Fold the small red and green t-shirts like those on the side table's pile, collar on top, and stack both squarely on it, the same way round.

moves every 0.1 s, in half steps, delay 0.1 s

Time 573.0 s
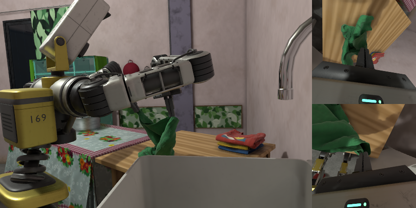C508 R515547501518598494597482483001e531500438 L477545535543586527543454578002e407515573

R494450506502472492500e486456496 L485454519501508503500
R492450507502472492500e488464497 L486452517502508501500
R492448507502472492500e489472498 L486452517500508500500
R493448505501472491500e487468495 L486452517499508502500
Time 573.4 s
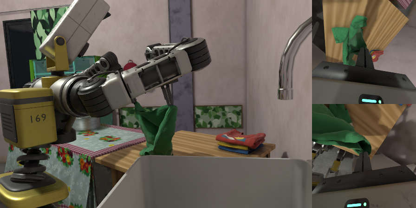C508 R513535503524597501597476504001e528491437 L474534539544587525548454575002e402510574

R494448506501472491500e483462490 L486450517501508503500e477470503
R494448506502470492500e485466489 L487450515501508503500e473460498
R493448505502470492500 L488450514500506500500e476464498
R493448505502472492500 L488448514500508500500
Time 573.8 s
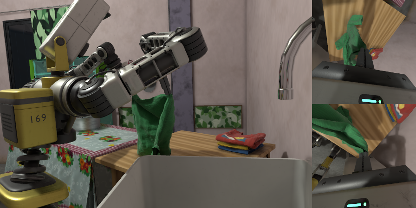C508 R512524504529595508592470524001e525484435 L471524543544587522553455572002e397504574

R493448505502472492500e485474489 L488448514501508503500
R493448505503472490500e481468485 L488448514501508503500e485470494
R493448505502472489500e484472488 L489448512502508501500e479462492
R493446505501470491500 L490446513500508500500e483464490
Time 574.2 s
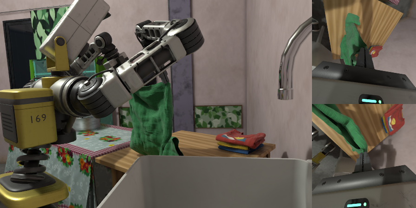C508 R510511505534593517581462545001e521477432 L468511546544588519558456568002e392496573

R493446505502470492500 L491446511499508502500e485466489
R494448503502472492500 L492446509501508503500e486464488
R494452503502474492500 L492448507502506501500e493468489
R496470502500484496500 L495468504e497484494
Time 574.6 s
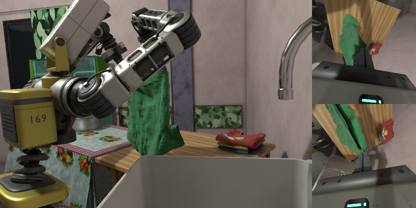C508 R508501506535590525569458559001e520475431 L466500548544588517562457565002e390490571

R499490502 L499490502500502500500
hold
hold
hold
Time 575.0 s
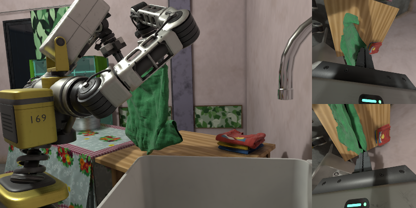C508 R508497506534590527563456564001e519474431 L465496549544588516564456564002e389488570

hold
hold
hold
hold
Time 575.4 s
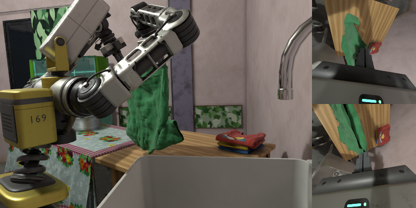C508 R508497506535590527564456563001e519474431 L465496549544588516564456564002e389488570

hold
hold
hold
hold
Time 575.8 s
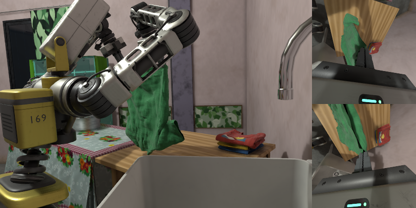C508 R508497506534590527564456563001e519474431 L465496549544588516564456564002e389488570

hold
hold
hold
hold
hold
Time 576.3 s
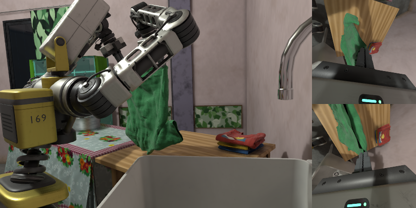C508 R508497506534590527564456563001e519474431 L465496549544588516564456564002e389488570

hold
hold
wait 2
R487506486 L486506488
R477512473 L474512478
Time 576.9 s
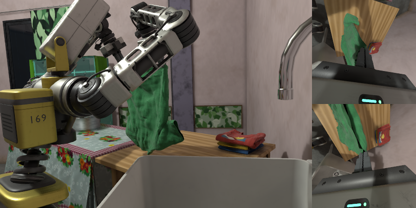C508 R508497506534590527564456563001e519474431 L465496549544588516564456564002e389488570

R475516472 L471516474
R481516477 L477518480
R485518482500498500500 L483520486
R490518485 L485520489
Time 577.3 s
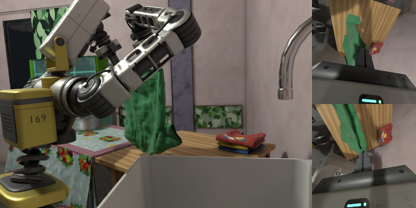C508 R503501501535590528563456563001e520475427 L459500544545588516563456564002e385490571

R494520490 L491520492
R498522496 L495520497
R503524502 L500522504
R510524506 L506524510
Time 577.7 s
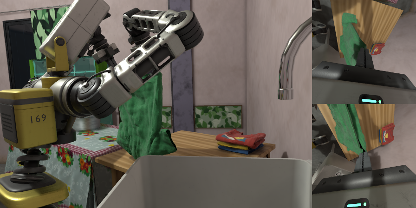C508 R502505499535590528563456564001e521476426 L458504543545588516563456564002e384491572

R517524514 L515524518
R523524520502500501500 L521524524
R529526526 L527526529
R531528530e508512507 L529528533
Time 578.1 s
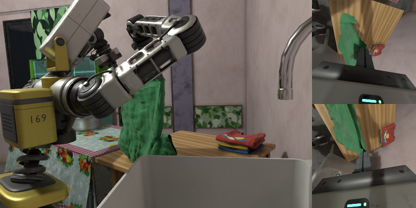C508 R505510501534590528563456564001e523479427 L460509546544588516564457564002e384495574

R532532532500498500500 L529532533
R532532532 L529532533
R533536531502498501500 L532534532e504516505
R534538533 L534538533501500498500
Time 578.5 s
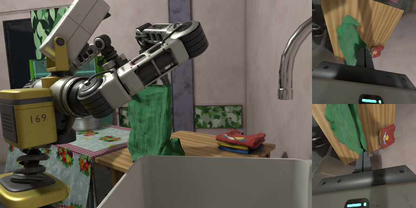C508 R512517508534590529563456564001e525483429 L467516553544588516564457564002e386499575

R537540535503500499500 L536540537
R538544538503500499500 L537546540503500499500
R542548540503498499500 L539548541
R543550541503498499500 L541548542501500498500
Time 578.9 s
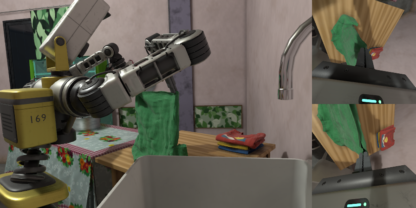C508 R520526516533589530563455563001e527488433 L475525561545588517563456564002e388504576

R541552542 L542552543501500498500
R539552541503500499500 L540552544
R540550539504498500500 L539552541501500498500
R538550538 L536550537502500497500
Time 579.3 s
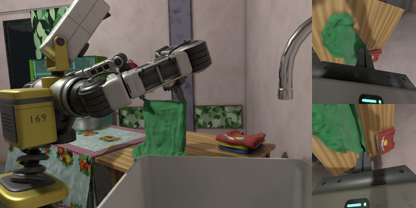C508 R529537525533589532563454563001e529494438 L484536570545588517563455563002e392510576

R536552537503500499500e501520522 L535550536504500498500e514518499
R533552535504500498500 L533550535
R532550532504498498500 L534552533501500498500
R532552532503498499500 L532554532502500497500
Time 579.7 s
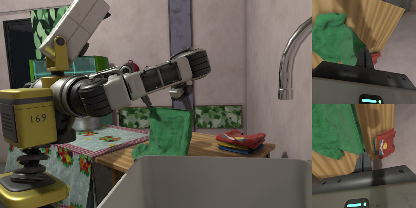C508 R537548533533588534562453562001e530500443 L492547578546587518562453563002e396515576

R532554532503500499500 L530554531504500498500
R530554531504500498500 L530552531504500498500
R530552529 L530552531
R530552529503498499500 L529552530501500498500
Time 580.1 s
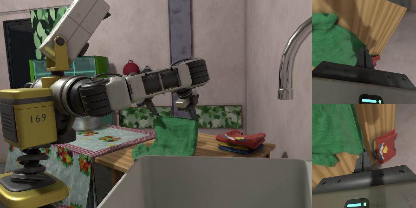C508 R545561541534587536561451562001e529508450 L500560586548586520562451562002e402522574

R528552528504498500500 L528552528502500497500
R528552528 L526550527504500498500
R528548528504500498500 L525550528504500498500
R525548528 L526548527
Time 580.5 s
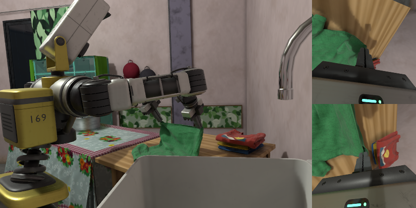C508 R550571546533586538561450561001e528513454 L505570591549585521561450561002e406526573

R524548526504498498500 L526548527504500498500
R524548526504498498500 L526548527504500498500
R525546524504500498500 L524546526504500498500e529516482
R521544524504500498500 L522544522502500497500
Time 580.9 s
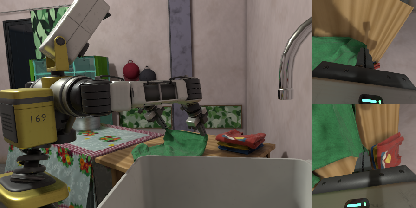C508 R556582552534585540560447560001e526521460 L511581597550584522560448560002e413532569

R519542520504500498500 L519542520502500497500
R518540517504500498500 L518540517504500498500
R514538515504498498500 L514536515504500498500
R511534513 L514534512
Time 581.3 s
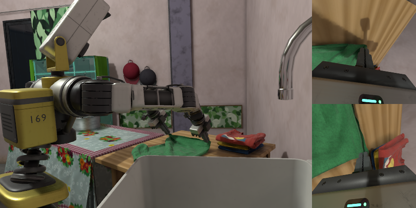C508 R560591556536583542559445559001e522528466 L515591602552582524559446559002e419536565

R510532510501500498500 L510534510501500498500
R509528508502500497500 L508528507504500498500
R504516505 L504516505
R502504501
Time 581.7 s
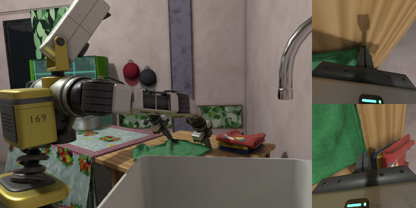C508 R563599559536582544558443559001e518533470 L517598604553581525558444559002e424539561

hold
L500500500
R500500500500500500510 L500500500500500500510
R503500502502500501507 L502500504500500500506
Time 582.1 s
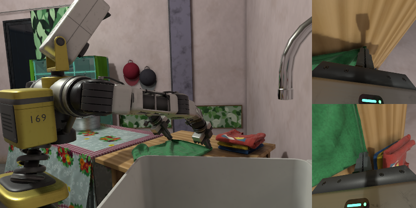C508 R563599559537582544558443559001e517534470 L518598604553581525558443558002e424539560

R504502505 L504502505500500500511
R501502505500500500506 L506502506
R500500504498500499512 L504500505500500500505
R502500501 L505498503
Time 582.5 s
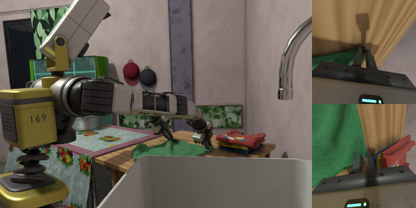C508 R563599560537582544558443558019e516534471 L518599605553581525558443558018e426539558

R502498501500502500500 L502498504
R500486500502506504500 L502488501497494498500
R498472499506510506503 L500474500493488496504
R498462496507514508500 L500464500491486495500
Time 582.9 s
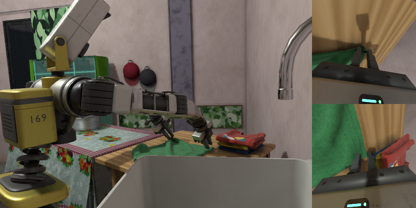C508 R563597560537582544560443556022e516534472 L519597605553581525556444561022e428539558

R497460494507516508500 L500464500491484495500
R496462495510520510500 L500468500490478494500
R497472494511526513503 L498474499486472492500
R496478495512528516500 L498478496483470490500
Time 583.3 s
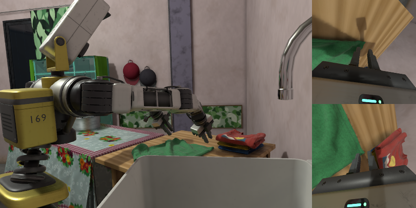C508 R563589559537582544571445543025e520529468 L519589606553580527544447572022e425536561

R496480495513530517500 L496478495483470490504e488486514
R495480493513530517500 L493478496484470491500
R496480491512528516503 L494480494484470491505
R498482492512528516500 L494484494484470491500
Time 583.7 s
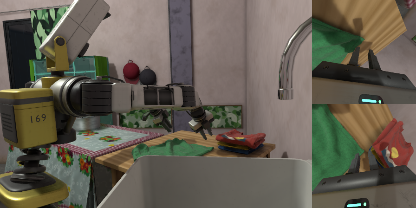C508 R562585557536582544585451521028e522526465 L518585605552580529522454586027e422533563

R497484494513530517500 L495486493483470490500
R497488494514530515500 L495488493483470490500
R497490494513528514500 L494490494484470491500
R499494495512528516500 L496492495484470491503
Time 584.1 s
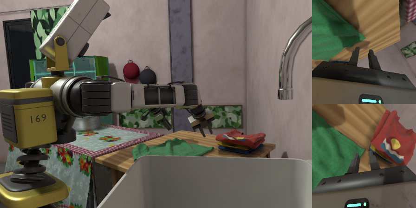C508 R561582556536582544592461497028e524524463 L517582603551580531498465594027e420533565

R502496497513530517503 L498494496485468489500
R502500497513530517500 L498500496483468490500
R501504498512528516500e499494497 L499504497483470490500
R501506498512528516500 L499506497484470491500
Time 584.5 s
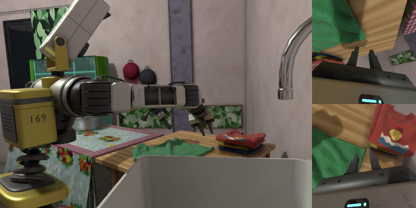C508 R561581555536582544593474473031e525524461 L516581602549580533474477594030e419533565

R503506499513530514500 L499508497484470491500
R501512498514530515500 L499510497484470491500
R500514500513528517500 L500512500484470491500
R503516499513528517500 L501514498483470490500
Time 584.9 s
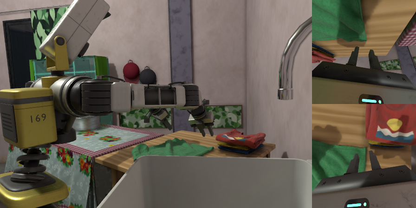C508 R561583554536582544586488451031e525525461 L516583602547581535452490587030e420534564

R503518499512530516500 L501516498484470488500
R503522499512530516500 L498520499484470491500e505504496
R502522501513526514500 L501520498486472492500
R503514499508516509500 L501512498491482495500
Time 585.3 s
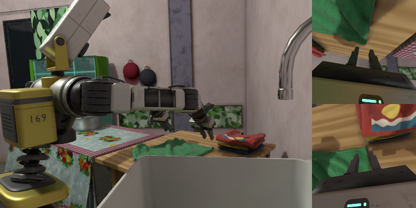C508 R562587554536582544574504433031e524528462 L516587602545582535433505574030e421536563

hold
R500500500 L499500502
hold
hold
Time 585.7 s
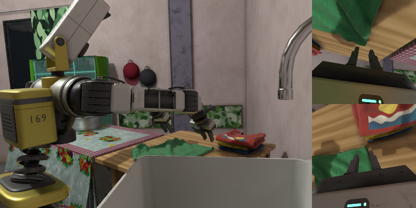C508 R562589554535582544571508430031e524529462 L516588602544582536429508570030e422536562

R500512507499500497500 L504512500504500498500
R500526512499500495500 L510524503506500497500
R500530512499500495500 L509532505507500500500
R499526509500500496500 L506526501507500500500
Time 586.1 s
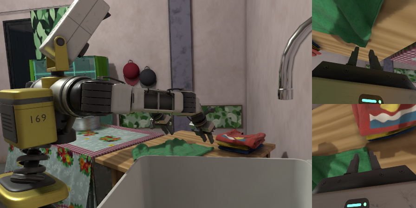C508 R562592556537582544571505430031e522531464 L517591602545581538430506571030e423538562

R499522506 L503524499
R498522503 L502522501
R499520502 L502520501
R499518502 L502520501
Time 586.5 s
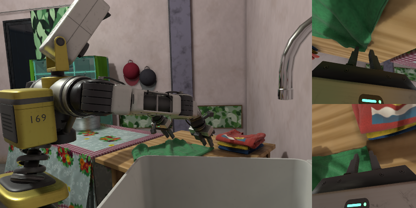C508 R562597557539581544571505429031e520534466 L518596602546580540430505571030e425540559

R499516502 L500518500
R500514500 L500514500
hold
L500502500
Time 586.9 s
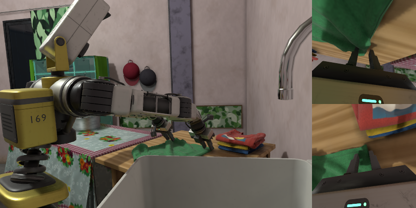C508 R562600557538581544571505430031e519536467 L518600602546580540430505571030e426542558

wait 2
R501502498 L500502500
R504504498
R504508498 L500504500
R501508498 L500504500
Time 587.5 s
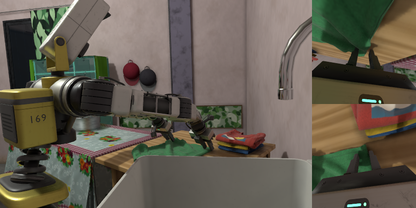C508 R563601557539581544571505430031e519536467 L518600602546580540430505571030e426542558

R501506498 L500504500
R501506498
R500508500 L500502500
R500510500 L500504500
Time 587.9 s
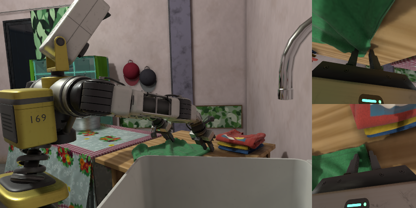C508 R563602557539581544571505430031e519537467 L518601602546580540429505571030e426542557

R500512500
L500504500
L502504501
hold
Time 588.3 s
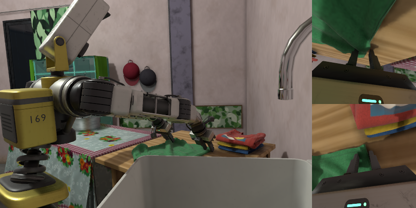C508 R563602557539581545571505430031e518537467 L518601602546580540430505571030e426543557

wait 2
L501502498
R497510501 L503504499
R496510502497500501495 L504506498500500500496
R495510504 L505506496
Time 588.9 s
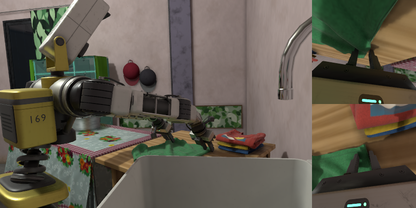C508 R563602557539581545571505430029e518537468 L518602602546579540429505571030e427543557

R495510501497502501497 L504504498500500500493
R494512503 L504504498
R494512503498500499496 L504506498500500500497
R494512503 L505506496
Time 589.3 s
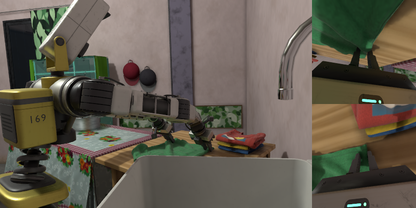C508 R562602558539581544570505429022e518537469 L519602601546579540430505571022e427543556

R494512503499500502496 L505508496500500500496
R491512504 L506508494
R493512505497500501493 L503510495499500502493
R494512503497498501493 L502510497499500502493
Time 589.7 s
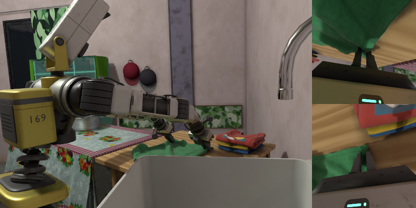C508 R561602558539581544570505429014e517537469 L520602601546579541430505571015e428543555

L500510500499498502495
hold
R498514499
hold
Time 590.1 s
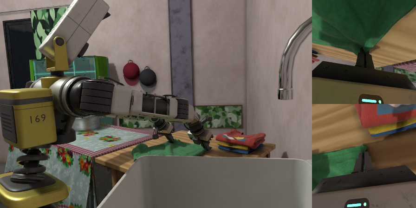C508 R561602559539581544571505429005e517537470 L520602600546579541429505570002e428543555

hold
hold
hold
R498512499
hold
hold
R498514499
hold
hold
hold
R498512499
hold
R498514499
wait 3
L498512499
R498512499
hold
R498514499
hold
L500510500
hold
hold
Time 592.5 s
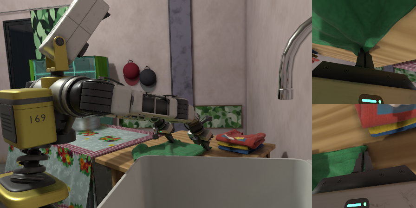C508 R561602559539581544571505429005e517537470 L520602600546579541429505570002e429543555

hold
hold
R498512499
hold
hold
R498514499
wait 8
R498512499
hold
R498514499
hold
hold
hold
hold
hold
hold
hold
L500498500498500499500
L501490498497500498500
L505480496497500498500
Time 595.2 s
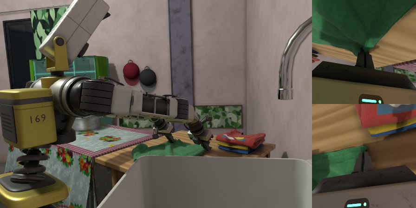C508 R561602559539581544571505429005e517537470 L520601600547579540429506570002e428543555

L508472493495500497500
L514468487496500495500
L519470483496500495500
L525472477494500494500
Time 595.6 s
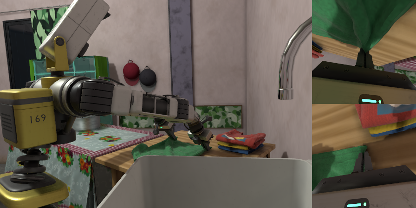C508 R561602559539581544571505429005e517537469 L522595598549579538429510570002e427541557

L528480472494502494500
L529490470494502494500
L527500474494500494500
L525510477494500494500
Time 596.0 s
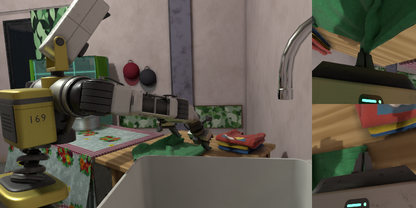C508 R561602559539581544571505429005e517537470 L528591592552578534430516570002e429540555

L521518480494500494500
L516524484494500494500
L510526490496500495500
L506524494496500495500
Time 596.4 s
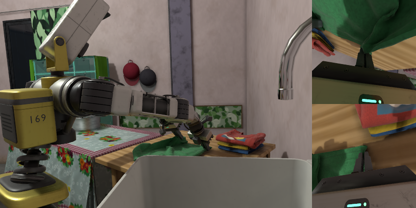C508 R561602559539581544571505429005e517537470 L532595588555577531431522569002e432542552

L504522498498500496500
L502516501
hold
hold
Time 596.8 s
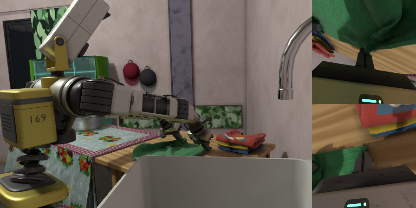C508 R561602559539581544571505429005e517537470 L532598587557576530432524569002e433544550

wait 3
L503502502
hold
L502502501
hold
hold
L504494498
